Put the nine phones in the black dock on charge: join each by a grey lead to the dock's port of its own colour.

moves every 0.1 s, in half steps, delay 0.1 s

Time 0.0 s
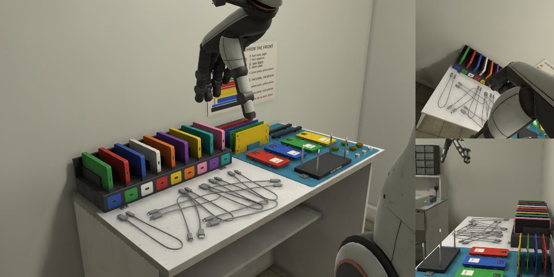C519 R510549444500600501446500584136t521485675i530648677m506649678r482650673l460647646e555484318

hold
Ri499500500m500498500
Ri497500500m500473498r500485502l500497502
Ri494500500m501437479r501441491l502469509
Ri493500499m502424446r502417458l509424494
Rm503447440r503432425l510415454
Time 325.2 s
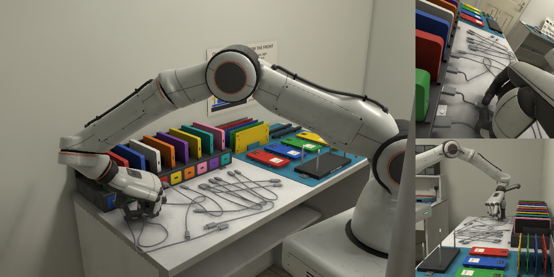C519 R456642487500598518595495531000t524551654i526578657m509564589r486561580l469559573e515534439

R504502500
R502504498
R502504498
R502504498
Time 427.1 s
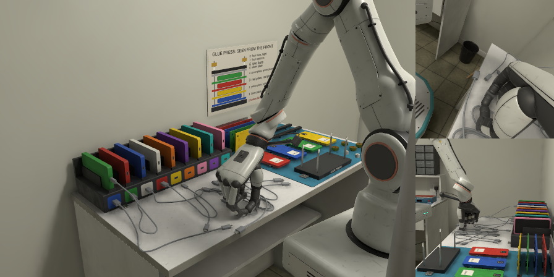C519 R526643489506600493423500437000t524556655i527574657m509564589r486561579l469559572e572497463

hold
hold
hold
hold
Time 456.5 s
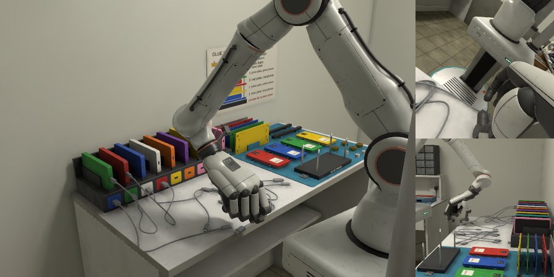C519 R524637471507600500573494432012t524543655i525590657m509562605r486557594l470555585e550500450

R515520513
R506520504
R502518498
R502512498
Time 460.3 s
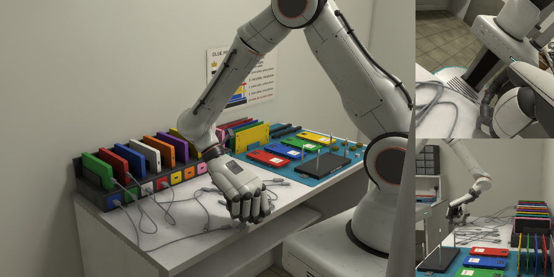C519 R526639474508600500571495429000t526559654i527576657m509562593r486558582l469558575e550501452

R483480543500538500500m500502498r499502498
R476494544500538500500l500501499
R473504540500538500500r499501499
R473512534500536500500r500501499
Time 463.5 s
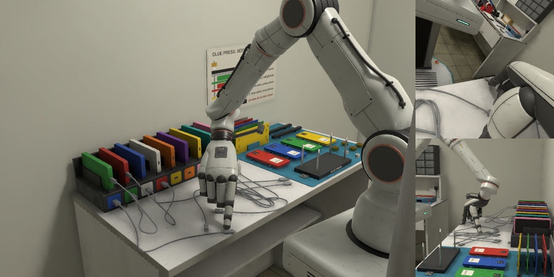C519 R516640491504600492486493401127t522459663i521652675m509562606r486557594l470555584e557508470

R502488494t499526511i500499500
R502484496502492500500t499524509i500502499
R502482496504482502500t500518506i500508498
R498480496506474504500t500509502i500511497
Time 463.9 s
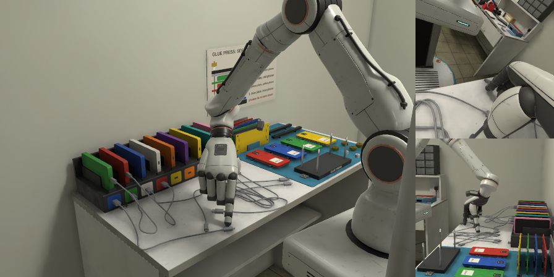C519 R516637491504600495488496401093t521485675i522637680m509562606r486557594l470555584e558506467

R498478498508470505500t501496499
R494476498510468505500t501491498i500505498
R492476499511466507500
R488476499511466507500
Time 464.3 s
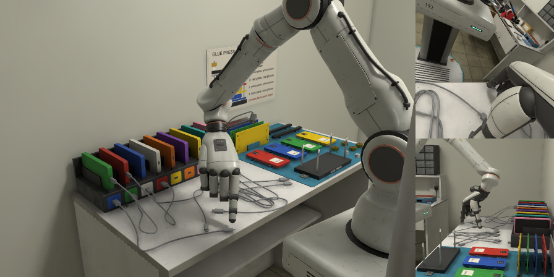C519 R514633491501600502509502400095t522489677i522647677m509562606r486557594l470555584e557503462

R486476499511468507500
R484476501511468509500t499499500
R484476501509468509500
R482474501511468511500
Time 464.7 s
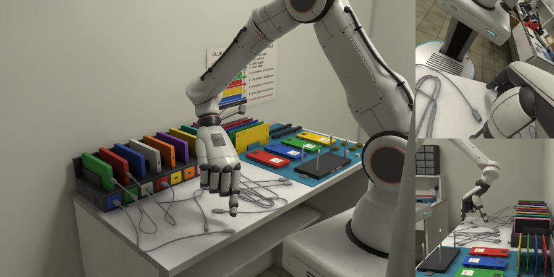C519 R510628492493599510534512407097t522484675i522643678m509562606r486557594l470555584e557499456

R478474502511470511500
R478474502511470511500
R476476504511470513500
R474478504511470515500
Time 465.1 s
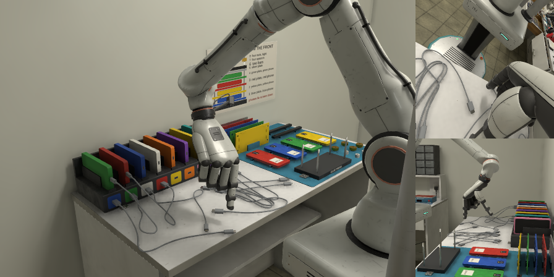C519 R505622493482597515553522418097t521484675i522643678m509562606r486557594l470555584e559496450

R474480504509470515500
R474480504509470517500
R474482504509470517500
R472482504511470519500
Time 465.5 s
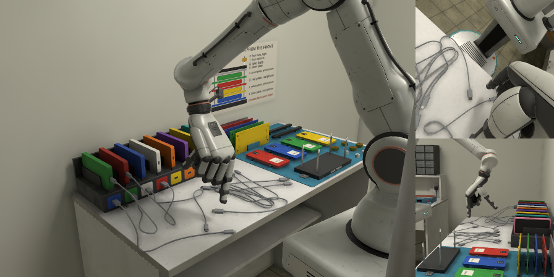C519 R498618494468593516567534434097t521484675i522643678m509562606r486557594l470555584e561493446

R471482506511472519500
R471482506509472519500
R471482506507472519500
R469482506508472521500
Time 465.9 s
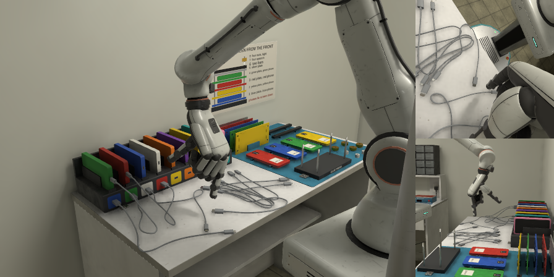C519 R490614495452587513574548453097t521484675i522643678m509562606r486557594l470555584e564491443

R469482506508472521500
R469484506508472521500
R471484506508474521500
R469484506508472521500
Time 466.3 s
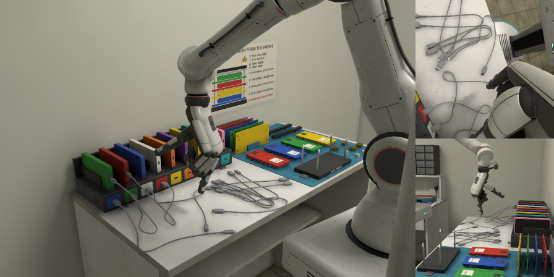C519 R482610496438578506574561473097t521484675i522643678m509562606r486557594l470555584e567489441

R469488506508472521500
R469490506508474521500
R471490506508474521500
R471492506508474523500
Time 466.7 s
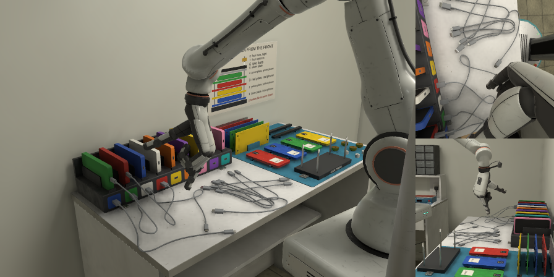C519 R474607497426568496568573492097t521484675i522643678m509562606r486557594l470555584e569489440

R469496506508474523500
R471498506510474521500
R471500506512474521500
R474504504512474521500
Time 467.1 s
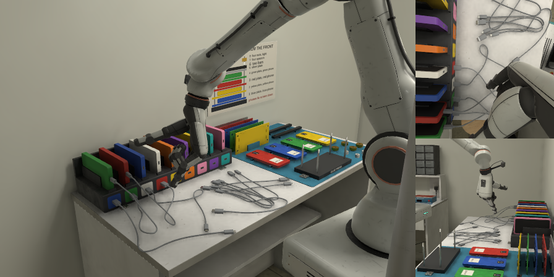C519 R467606497419556484555583510097t521484675i522643678m509562606r486557594l470555584e568489442

R476508502512476521500
R480508502513478517500
R488508503511484513500
R496506502507492507500
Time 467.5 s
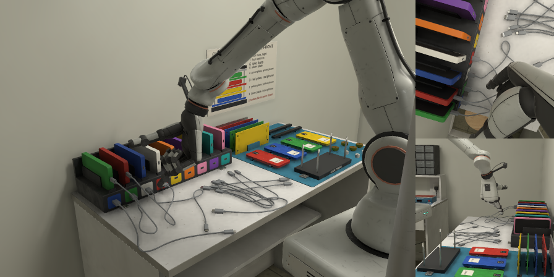C519 R460607498416546472539588527097t521484675i522643678m509562606r486557594l470555584e567491444

hold
hold
R502496498500500502500
hold
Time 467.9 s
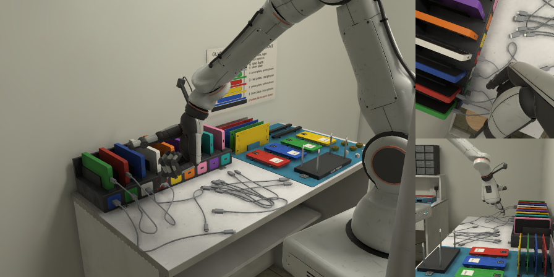C519 R459608498415545471536588531097t521484675i522643678m509562606r486557594l470555584e566491445

R502498500500500500500
hold
hold
hold
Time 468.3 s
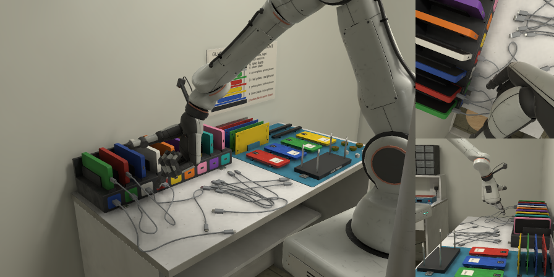C519 R459608498415544471535588531097t521484675i522643678m509562606r486557594l470555584e566491445

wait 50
R484512497
R466526493
R461532491
R464526493
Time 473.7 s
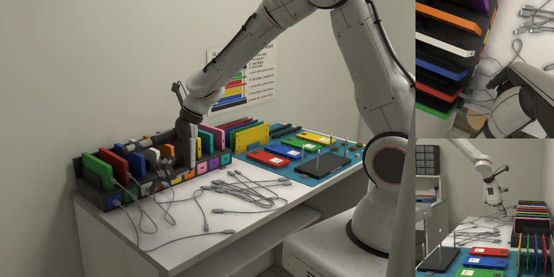C519 R454612497415544470535588531097t521484675i522643678m509562606r486557594l470555584e563493446

R476518496
R486512497
R494504498
hold
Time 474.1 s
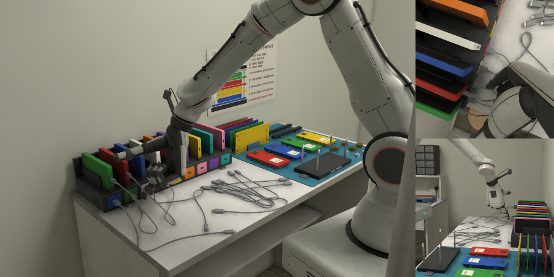C519 R449616496415544470535588531097t521484675i522643678m509562606r486557594l470555584e558496449

hold
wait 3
R504496500
hold
hold
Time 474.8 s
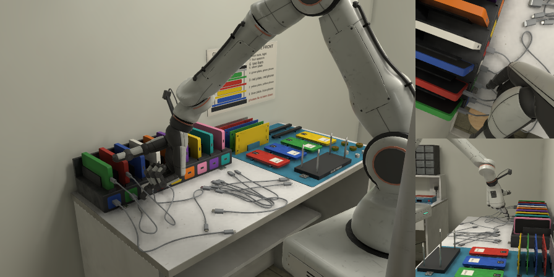C519 R449616496415544471535588531097t521484675i522643678m509562606r486557594l470555584e558496449

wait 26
R502498500
R500502502
R498506504498502502500
R498506506
R498504506500500500500
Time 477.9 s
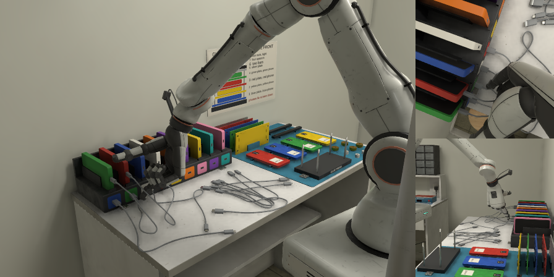C519 R448617497415544471535589531097t521484675i522643678m509562606r486557594l470555584e557496449

R496502506
R494500505
R496498506
R498498506
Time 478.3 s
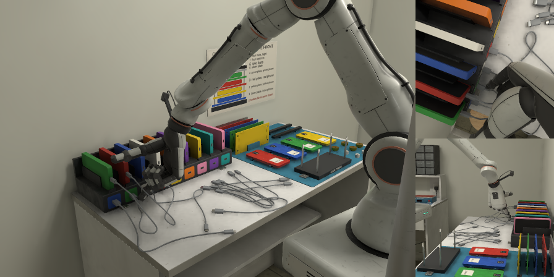C519 R447618498415544471535588531097t521484675i522643678m509562606r486557594l470555584e555498451

R498498506
R498498506i500507498
R498498504i500508497
R498498502i500507497
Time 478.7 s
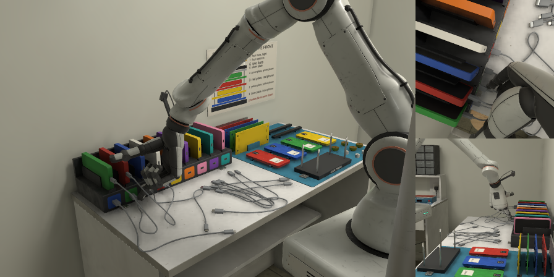C519 R446618500415544471535588530098t521484675i521644678m509562606r486557594l470555584e555498452

Ri500503499
hold
hold
Ri500501500
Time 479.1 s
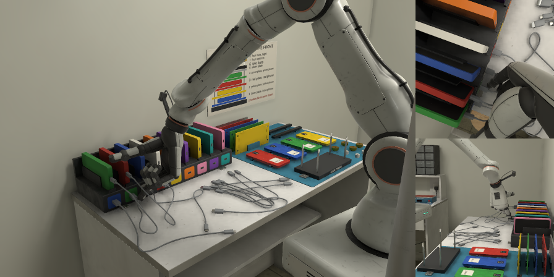C519 R445618500415544471535588531100t521484675i521648676m509562606r486557594l470555584e554499452

R504496498
R508494495
R511494489
R507492487
R503492488
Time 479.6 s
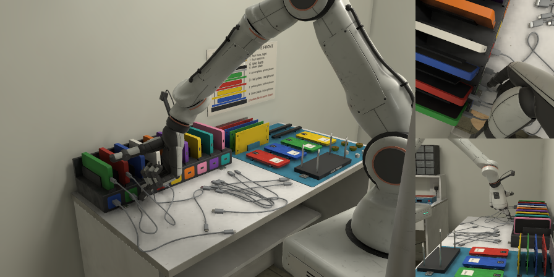C519 R446617499415544471535588531100t521484675i521649676m509562606r486557594l470555584e555498451

R501494492
hold
hold
hold
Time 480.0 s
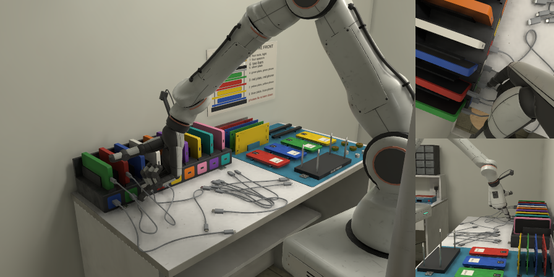C519 R446617497415544471535588531100t521484675i521649676m509562606r486557594l470555584e556497450

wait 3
R502498502
R500498504502498500500
R500498504
R500498504
R500498504
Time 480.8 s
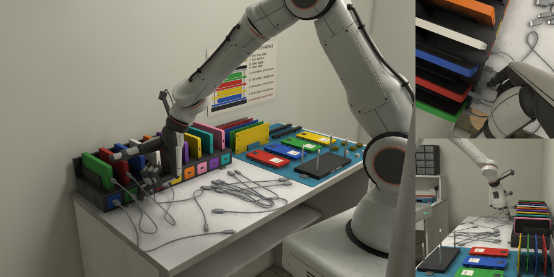C519 R446617498415544470535588532100t521484675i521649676m509562606r486557594l470555584e555498450

R500498502
R500498502
R500498502i500499500
R500496502
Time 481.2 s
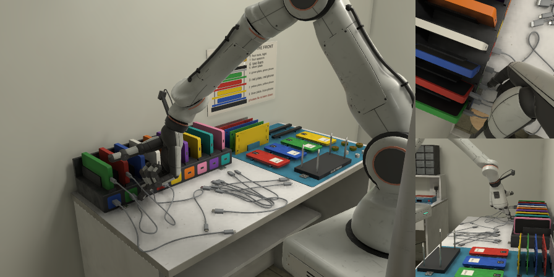C519 R445617499415544470535588532100t521484675i521649676m509562606r486557594l470555584e555498451

R500496502
R500498502i501499501
R500498502
R498498502i501498501
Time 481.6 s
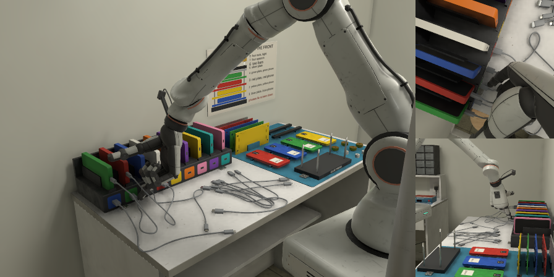C519 R445617499415544470535588532100t521484675i521649676m509562606r486557594l470555584e554498451

hold
R500498502
R498496502
Ri500498500
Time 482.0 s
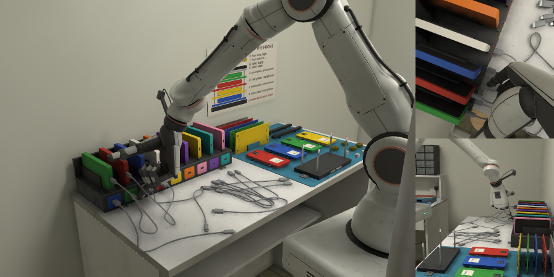C519 R444617500416545470535588532100t521484675i522649676m509562606r486557594l470555584e554499452

hold
Ri500497501
Ri500496501
Ri500494502
Ri501492502
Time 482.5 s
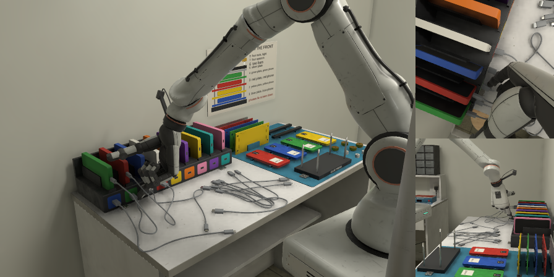C519 R444617500415545470535588532100t521484675i522649676m509562606r486557594l470555584e554499452

Ri501491503
Ri500490503
Ri500489503
Ri500488503
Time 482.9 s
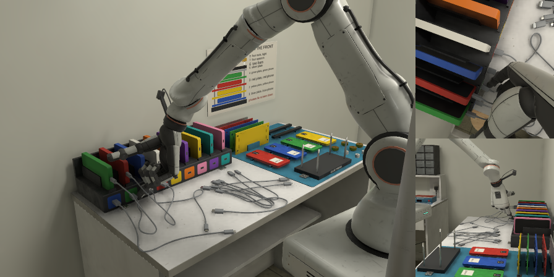C519 R444617500416545471536588532099t521484675i522647677m509562606r486557594l470555584e554499452

Ri500487503
Ri500487503
hold
Ri500488503
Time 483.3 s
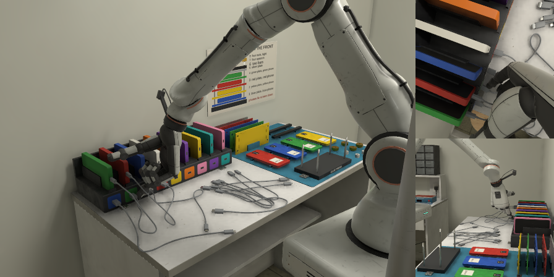C519 R445617500416545471536588532098t521484675i522644677m509562606r486557594l470555584e554499452

hold
hold
hold
hold
hold
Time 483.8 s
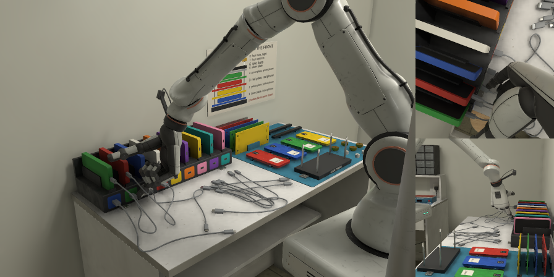C519 R445617500416545471536588532097t521484675i522643678m509562606r486557594l470555584e554499452

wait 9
Ri499489502
hold
hold
hold
hold
hold
hold
Ri500489503
hold
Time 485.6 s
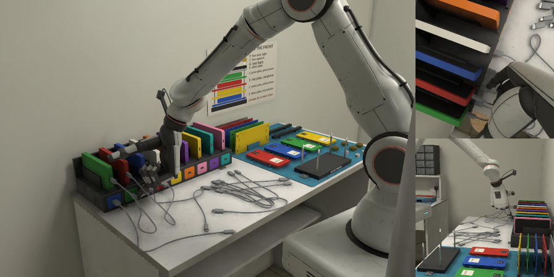C519 R445617500416545471536588532097t521484675i521643678m509562606r486557594l470555584e554499451

hold
hold
hold
Ri500490502
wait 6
Ri500489502
hold
hold
hold
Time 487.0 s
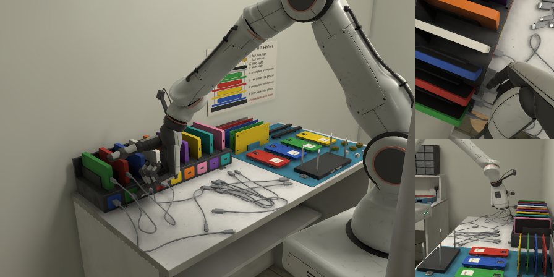C519 R445617500416545471536588532097t521484675i522643677m509562606r486557594l470555584e554499451

hold
Ri500489503
Ri501489503
hold
hold
hold
hold
Ri500489502
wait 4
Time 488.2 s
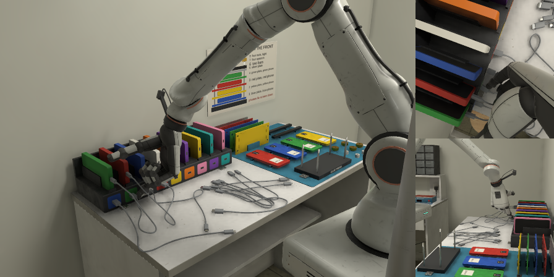C519 R445617500416545471536588532097t521484675i522642678m509562606r486557594l470555584e554499451

Ri499489502
hold
hold
hold
Ri500489503
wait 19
Ri500490502
hold
hold
Ri500489502
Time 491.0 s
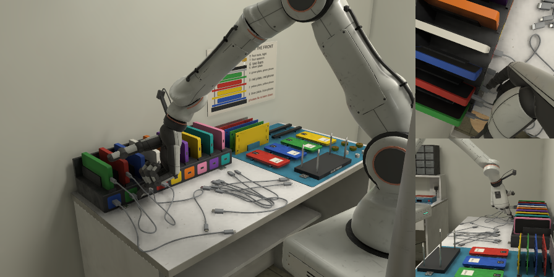C519 R445617500416545471536588532097t521484675i522643678m509562606r486557594l470555584e554499451

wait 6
R504496496498500504500
R512496495
R517494489
R515494483i500493502
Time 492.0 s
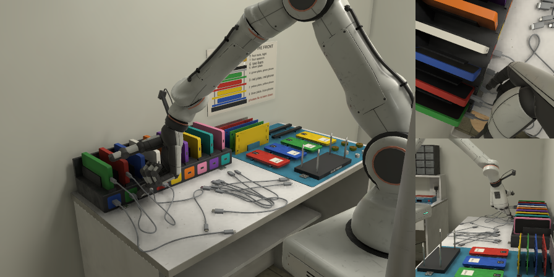C519 R446617500415545471535588532095t521484675i522639678m509562606r486557594l470555584e555498451

R511496487
Ri500509498
Ri500514497
Ri499514496
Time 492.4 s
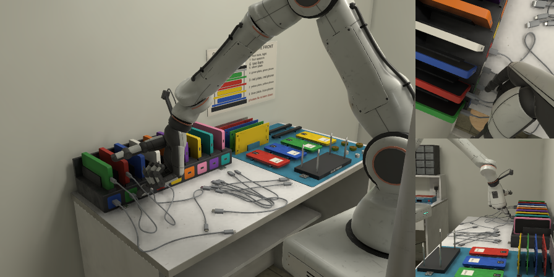C519 R448616498415544471535588531093t521484675i522634680m509562606r486557594l470555584e556497450

Ri500507498
Ri500503499
hold
hold
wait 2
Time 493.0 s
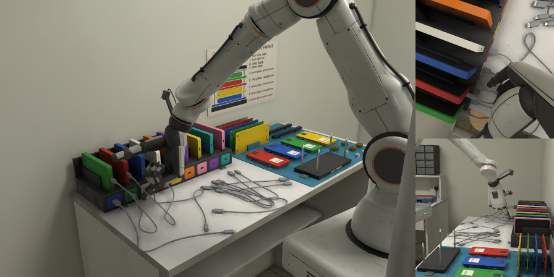C519 R448616498415544470535588531100t521484675i522649676m509562606r486557594l470555584e556497450

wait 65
R520488502500502500500
R538476507
R557464513
R565454513500502502500
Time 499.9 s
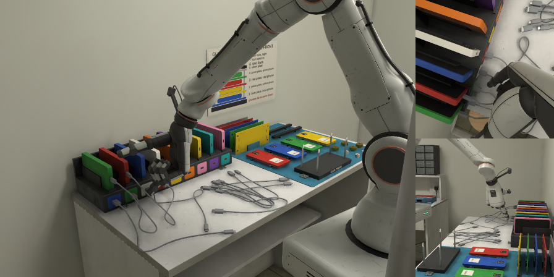C519 R453613499415544471535588531100t521484675i522649676m509562606r486557594l470555584e559495449

R558438501499516510500
R543426483499532518500
R526430472492548523500
R514442471482560527500
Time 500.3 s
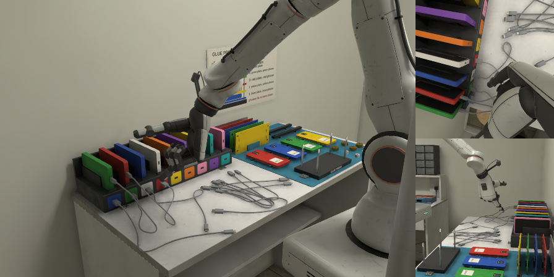C519 R463599499408535486531592524100t521484675i522649676m509562606r486557594l470555584e573488440

R504458474472566524500
R500470480466562521500
R493478485462562523500
R493484487462560523500
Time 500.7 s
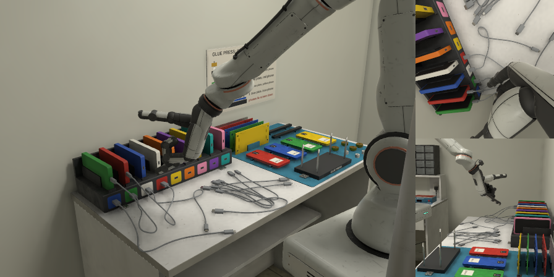C519 R464590496406520527518598491100t521484675i522649676m509562606r486557594l470555584e583484428

R493486489460558523500
R493486491460558523500
R493488493460556525500
R492488495458556527500
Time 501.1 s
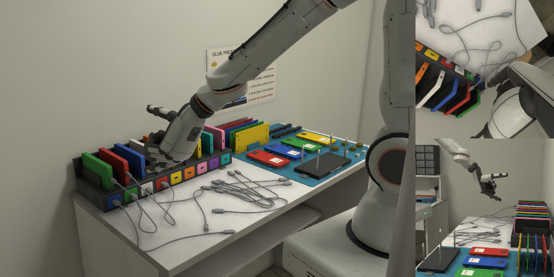C519 R462588496423518561490591460100t521484675i522649676m509562606r486557594l470555584e585483425

R494490498458556527500
R494490498460556527500
R496490498460554527500
R498488498460554529500
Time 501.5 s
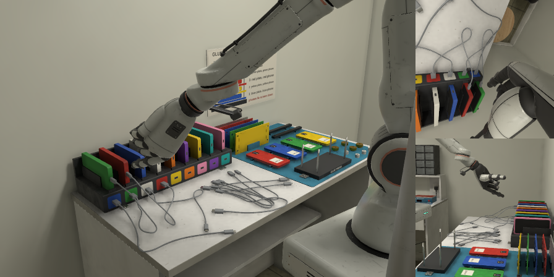C519 R462587497450528582452570447100t521484675i522649676m509562606r486557594l470555584e583484425

R498488500459554531500
R498490502461554533500
R498490502461554533500
R500490502463554533500
